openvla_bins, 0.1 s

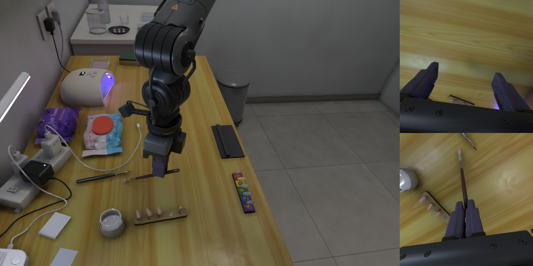R -92 83 623, -15 76 63, 22 -60 77, 7. L 41 300 310, -19 78 60, 16 63 -76, 94. Base. Camera 540, 7 -77 -63

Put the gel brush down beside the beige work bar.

127 132 131 130 95 128 19 128 128 128 128 128 128 255 128 128 128
